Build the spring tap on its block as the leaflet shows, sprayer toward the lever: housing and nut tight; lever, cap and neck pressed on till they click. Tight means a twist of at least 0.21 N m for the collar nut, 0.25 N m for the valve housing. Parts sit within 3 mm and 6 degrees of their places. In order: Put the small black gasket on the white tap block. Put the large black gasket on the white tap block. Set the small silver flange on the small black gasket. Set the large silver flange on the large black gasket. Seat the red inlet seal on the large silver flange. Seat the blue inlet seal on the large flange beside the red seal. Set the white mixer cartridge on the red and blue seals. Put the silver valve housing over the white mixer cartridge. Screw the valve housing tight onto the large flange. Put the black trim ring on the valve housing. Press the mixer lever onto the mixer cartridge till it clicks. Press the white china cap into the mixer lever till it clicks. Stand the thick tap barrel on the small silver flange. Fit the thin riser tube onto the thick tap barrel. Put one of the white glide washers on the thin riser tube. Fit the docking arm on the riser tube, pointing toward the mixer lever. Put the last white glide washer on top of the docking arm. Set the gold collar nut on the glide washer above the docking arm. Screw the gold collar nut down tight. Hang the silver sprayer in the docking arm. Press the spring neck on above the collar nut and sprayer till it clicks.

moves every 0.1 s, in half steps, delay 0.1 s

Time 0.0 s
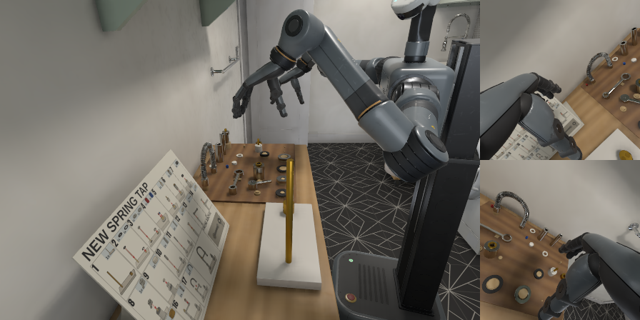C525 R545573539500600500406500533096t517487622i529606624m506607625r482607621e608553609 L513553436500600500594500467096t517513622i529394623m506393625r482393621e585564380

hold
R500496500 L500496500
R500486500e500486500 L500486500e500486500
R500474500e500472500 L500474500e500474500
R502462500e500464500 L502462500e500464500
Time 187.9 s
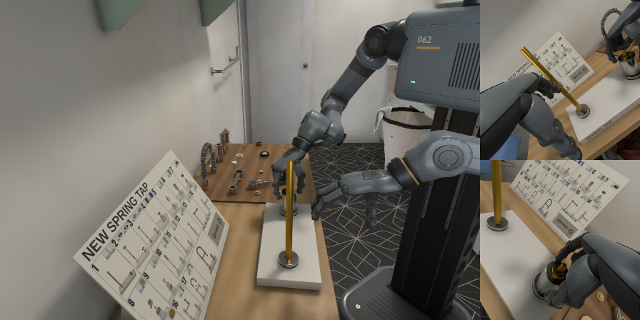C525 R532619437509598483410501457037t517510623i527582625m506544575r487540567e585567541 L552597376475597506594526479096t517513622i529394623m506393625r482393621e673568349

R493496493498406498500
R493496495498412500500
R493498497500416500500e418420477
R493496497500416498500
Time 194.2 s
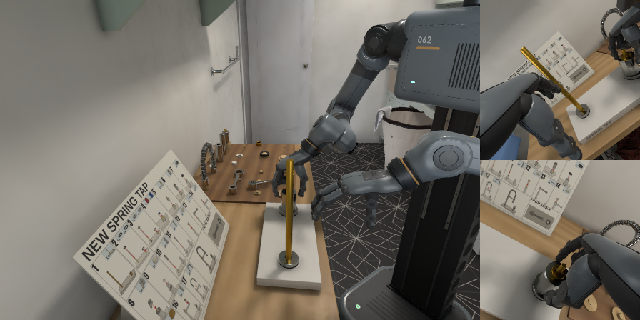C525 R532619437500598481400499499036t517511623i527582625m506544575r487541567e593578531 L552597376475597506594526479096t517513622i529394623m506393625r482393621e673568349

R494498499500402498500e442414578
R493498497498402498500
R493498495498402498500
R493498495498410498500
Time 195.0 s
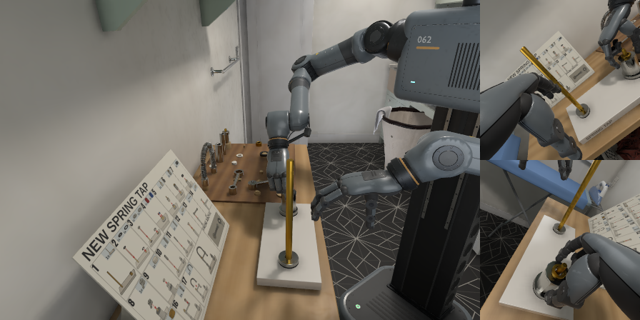C525 R531619437519598498481501402036t517511623i527582625m506544575r487541567e561542539 L552597376475597505594526479096t517513622i529394623m506393625r482393621e673568349

R498496492500412498500
R502496489500408498500
R504496489500420498500
R505496493500442498500t500502501i500498500
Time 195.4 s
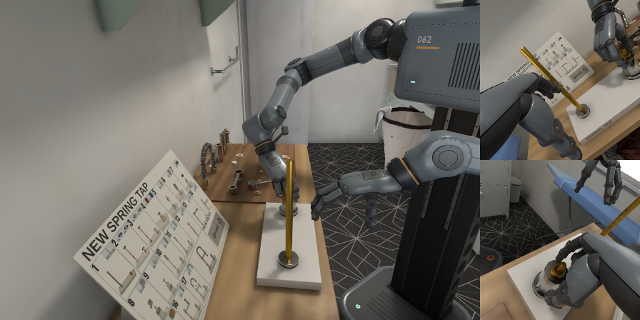C525 R531619436517598509544501410036t517511623i527582625m506544575r487541567e553545525 L551597376475597505594525479096t517513622i529394623m506393625r482393621e673568349

R504498497502468498500t500505501i500495500
R500498500502488500500t500505500
Rt500503500i500495500
Rt500502500i500494500
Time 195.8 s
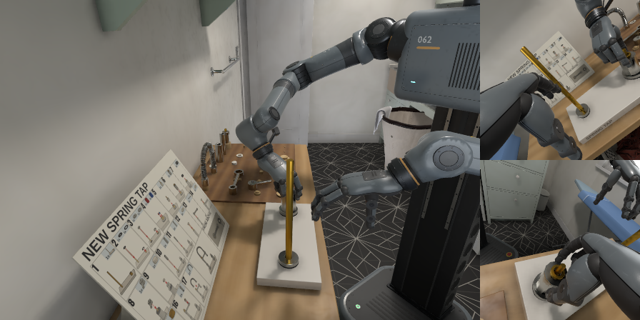C525 R531619436516598512557501418029t517515624i526577625m506544575r487541567e551546520 L552597376475597506594526479096t517513622i529394623m506393625r482393621e673568349

R500500500t500503500
Ri500499500
Rt500504500
Rt500504499i499494499
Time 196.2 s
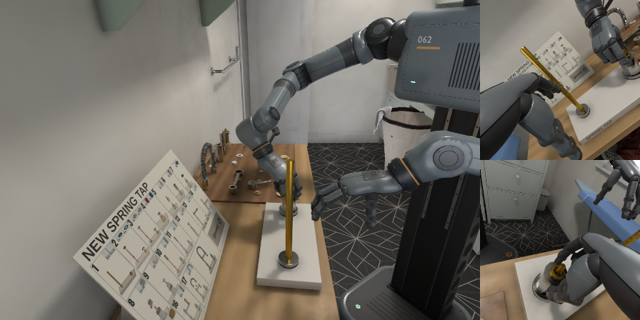C525 R531619436516598512556501417027t517517624i526576625m506544575r487541567e551546520 L552597376475597506594526479096t517513622i529394623m506393625r482393621e673568349

Rt501518497i498479495m500500498r500500498
Rt502531491i497466488m500500497r500500497
Rt504536488i497462484
R500500500500502500500t505537487i497462484m500500497r500500497
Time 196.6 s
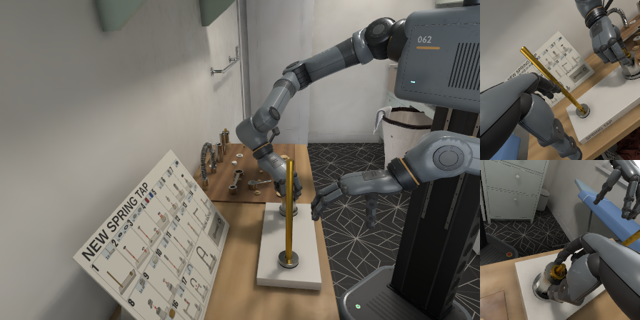C525 R531619436516598512556501417023t515520623i526573625m506544572r487541564e551546520 L552597376475597506594526479096t517513622i529394623m506393625r482393621e673568349

R498500500500516500500m500500497r500500497
R496500501500532500500m500500497
R496500503498552500500m500500497r500500497
R495500505498568500500
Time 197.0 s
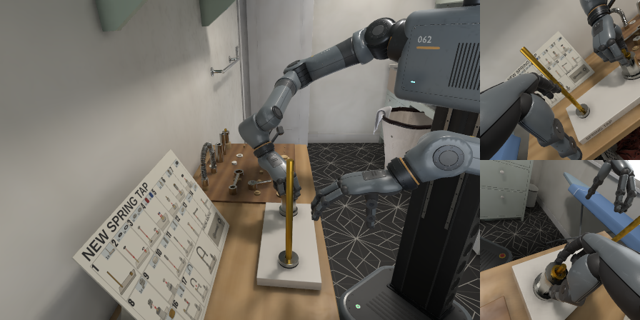C525 R531619436519598508535501406022t514520623i526573625m506544569r487541561e554545527 L552597376475597506594526479096t517513622i529394623m506393625r482393621e673568349

R495500505498576500500t508536488m500500497r500500497
R495500507498578500500
R497502507498576500500
R499502504498574500500t508536488m500500497r500501498
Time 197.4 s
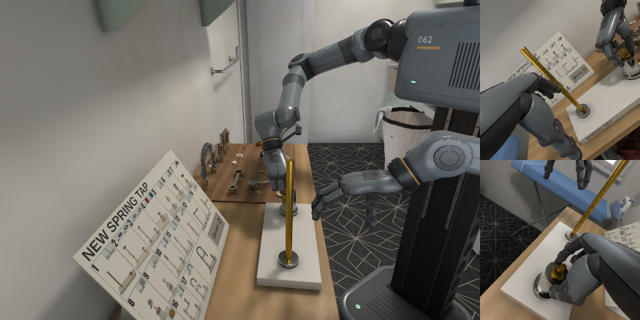C525 R531619437520598497478501403022t514520623i526573625m506544566r487541558e560541539 L552597376475597506594526479096t517513622i529394623m506393625r482393621e673568349

R501500504498574500500
R503500504498576500500e570574525
R503500504498578502500t509536488m500501499r500501499
R503500504498580502500
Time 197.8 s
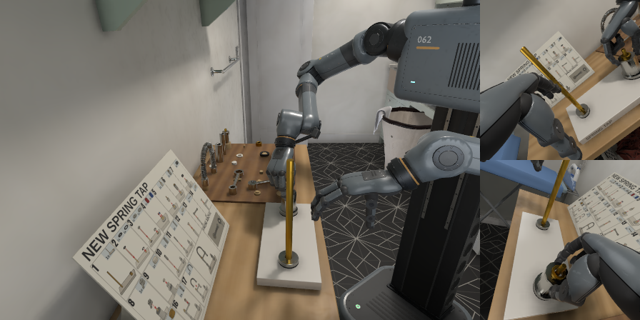C525 R531619437515598486428501430022t514520623i526573625m506544563r487542557e574554544 L551597376475597506594526479096t517513622i529394623m506393625r482393621e673568349

R503500504500580502500
R505500503500580502500e561582460
R504500501500578502500
R504500501500578502500
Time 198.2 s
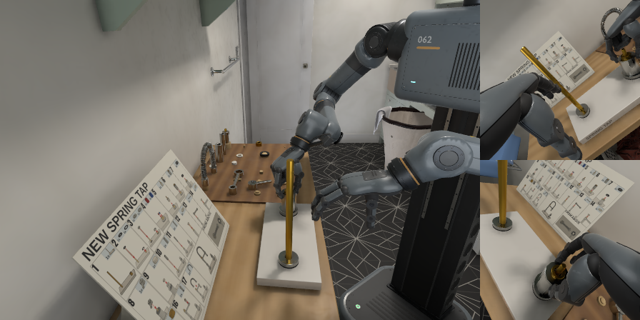C525 R532619437504598481401500484023t515520623i526573625m506545563r486542556e588572536 L552597376475597506594526479096t517513622i529394623m506393625r482393621e673568349

R506500501500578502500
R506500499500580500500e527552417
R506500499500578500500
R506500499500576502500
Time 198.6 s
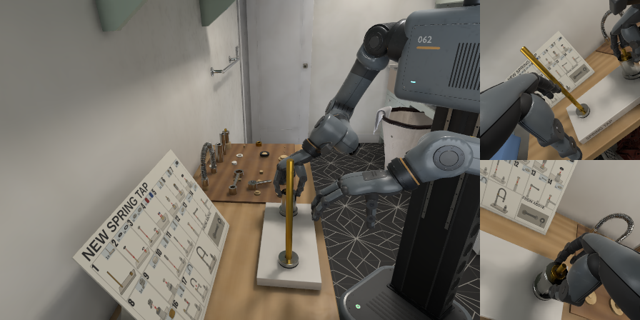C525 R533618437492598481409501542022t514520623i526573625m506545563r486542556e595584518 L552597376475597506594526479096t517513622i529394623m506393625r482393621e673568349

R504500499502564502500t511536488
R504500499502548500500
R504500501500528500500
R502500502500512502500
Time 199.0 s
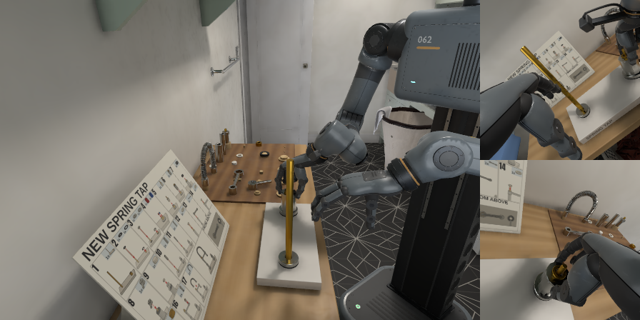C525 R533618436486598485429500571022t511521623i526573625m506545563r486542556e598588505 L551597375475597506594525479096t517513622i529394623m506393625r482393621e673568349

Rt515536488
hold
Rt513531491i497467487
Rt506513498i498485497
Rt500499500i500501500
Rt500499500
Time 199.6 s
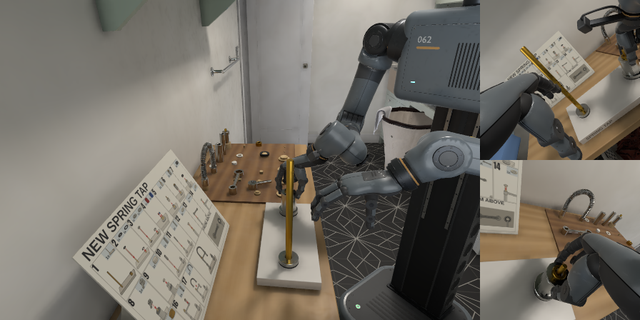C525 R533618436485598486430500571023t510521623i526573625m506545563r486542556e598588505 L551597376475597506594526479096t517513622i529394623m506393625r482393621e673568349

Rt500498500i500501500
Rt501498500i500501500
Rt501496500i500504500m500500501r500500501
Rt504489500i501510499m500499505r500499505
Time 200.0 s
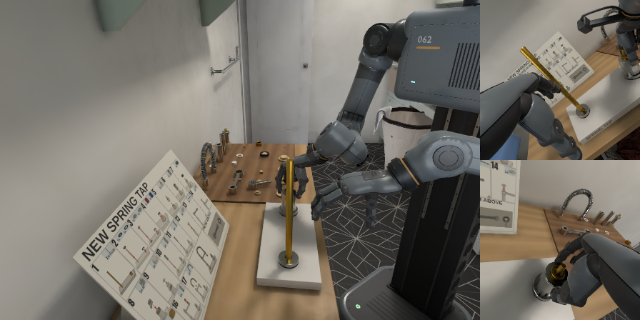C525 R533618437485598486431500572027t510518623i526576625m506545563r486542556e598588505 L552597376475597506594526479096t517513622i529394623m506393625r482393621e673568349

Rt505490500i501511499m500500506
Rt505493501i501506500m500500506r500499505
Rt503498500i500500501m500500506r500499505
Ri500498500m500500505r500499505
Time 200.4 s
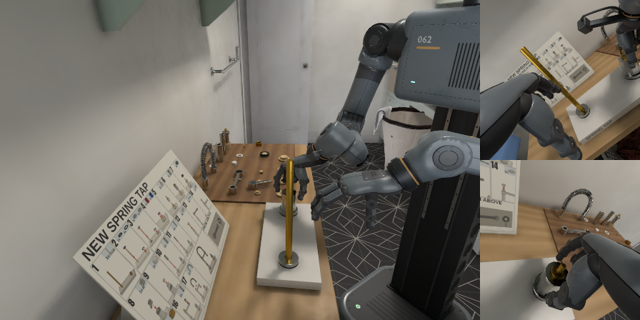C525 R533618437485598486431500572042t516508623i527586625m506545569r487541562e598588505 L552597376475597506594526479096t517513622i529394623m506393625r482393621e673568349

Rt501501500i500498500m500499504r500499504
Rm500499503
hold
Rm500500501
hold
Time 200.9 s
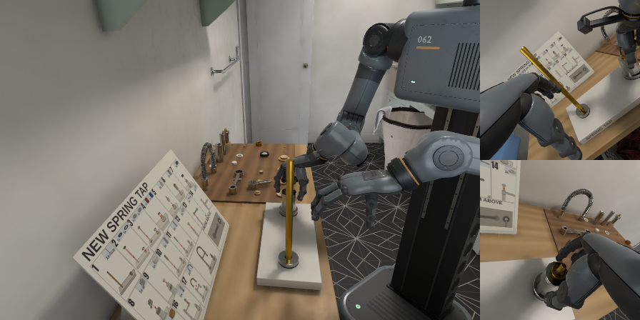C525 R533618436485598486431500572039t517508623i527584625m506544575r487540566e598588505 L552597376475597506594526479096t517513622i529394623m506393625r482393621e673568349

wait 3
R507480507e495498507
R509462517
R500458541500504502500
R488462563498506502500
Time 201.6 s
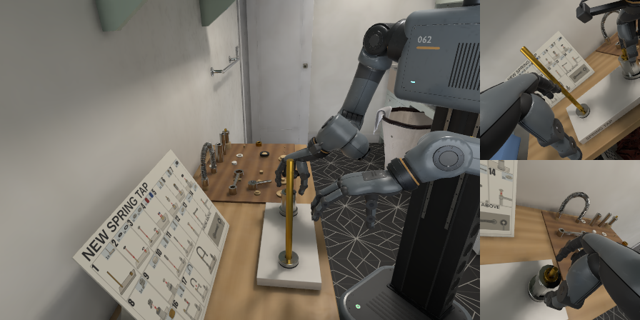C525 R534612441484598486432499573039t517508623i527584625m506544575r487540566e598588508 L552597376475597506594526479096t517513622i529394623m506393625r482393621e673568349

R477474582498506502500
R469490594498506500500e515486566
R468498598498506500500e518482570
R468498598498506502500e523482565
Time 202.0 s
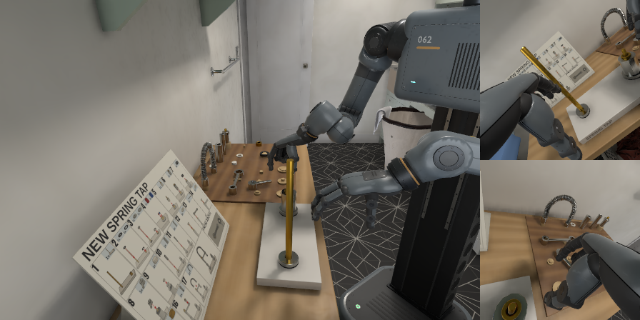C525 R528609461483597485435500576039t517508623i527584625m506544575r487540566e601585522 L552597376475597506594526479096t517513622i529394623m506393625r482393621e673568349

R470498595498506502500e524480559
R470498595498506502500e525478556
R468498596498506502500e526476550
R468498598499506504500e525476544
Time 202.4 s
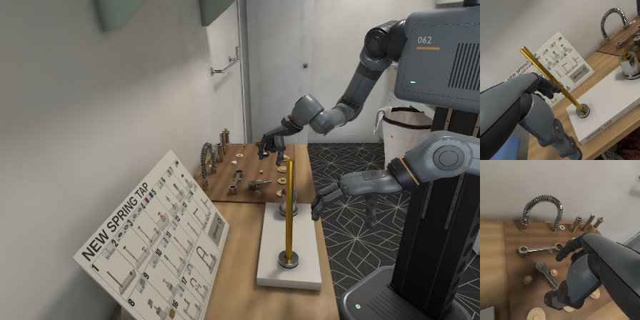C525 R520609482481597484439501579039t517508623i527584625m506544575r487540566e607580534 L552597376475597506594526479096t517513622i529394623m506393625r482393621e673568349

R468498598501506504500e524476542
R470498595500506502500e521476535
R468496596498508502500e520476531
R468498596498508502500e517480527
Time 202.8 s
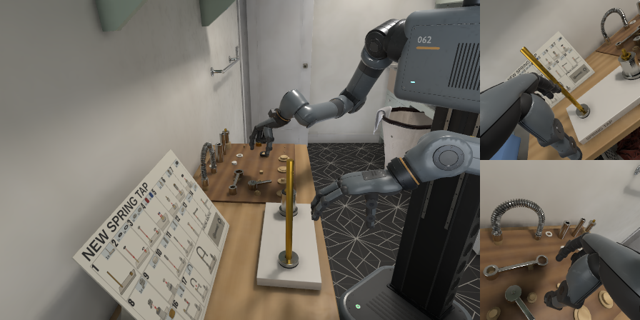C525 R513609504479596484443501582039t517508623i527584625m506544575r487540566e612575542 L552597376475597506594526479096t517513622i529394623m506393625r482393621e673568349

R468498598498506502500e513482526
R470500597498506502500e513482524
R476504598498506502500e514482522
R486510598501506504500e522482518
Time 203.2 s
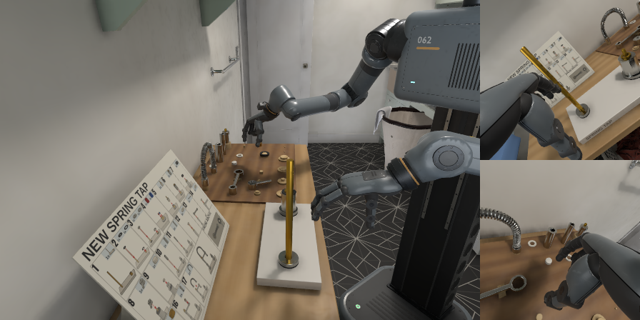C525 R506609526477596483447502585039t517508623i527584625m506544575r487540566e615571548 L552597376475597506594526479096t517513622i529394623m506393625r482393621e673568349

R510522592501506504500e540484515
R534534581498506502500e555486512
R554544571e566486506
R565550561500504502500e571486501
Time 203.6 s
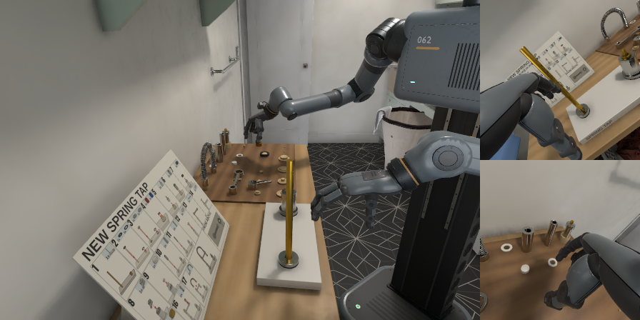C525 R513617545476596483450502586039t517508623i527584625m506544575r487540566e626567550 L552597376475597506594526479096t517513622i529394623m506393625r482393621e673568349

R566550555500506502500e568488495
R564550549e562488492
R552540539500502500500
R536528528500502500500
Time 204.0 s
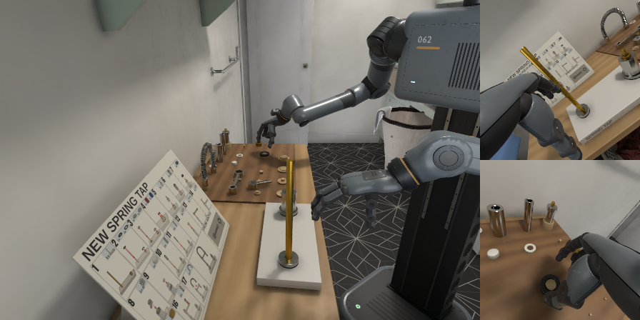C525 R526627556474595484452502588039t517508623i527584625m506544575r487540566e639564549 L552597376475597506594526479096t517513622i529394623m506393625r482393621e673568349

R519514515
R505504505
R500500500
hold
R500502498
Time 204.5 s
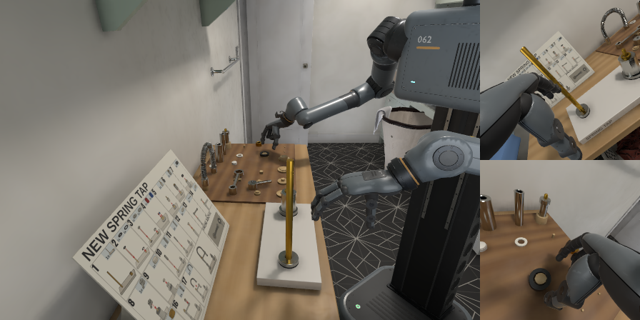C525 R529629557474595484453502588039t517508623i527584625m506544575r487540566e641564548 L552597376475597506594526479096t517513622i529394623m506393625r482393621e673568349

R495510495
R488520492498500500500
R484530489
R481536487
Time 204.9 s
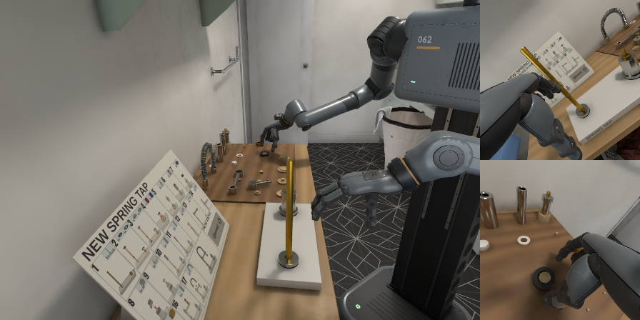C525 R526633556474595483453503588039t517508623i527584625m506544575r487540566e639567547 L552597376475597506594526479096t517513622i529394623m506393625r482393621e673568349

R484528489
R490520492e485508499
R497510496e492502502
R500502500
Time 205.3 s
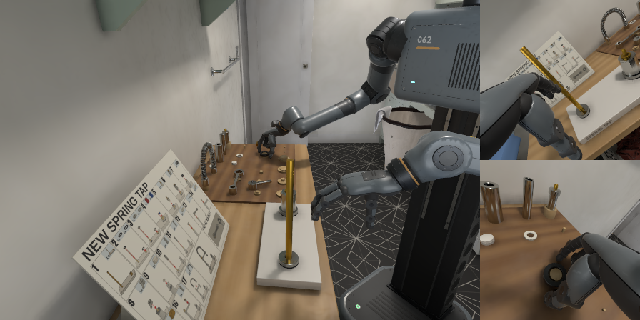C525 R524638554474595484453502588039t517508623i527584625m506544575r487540566e636569546 L552597376475597506594526479096t517513622i529394623m506393625r482393621e673568349

hold
Rt500502500i500497500
Rt500504500i500495500
Rt500504500
Rt500504500i500495500
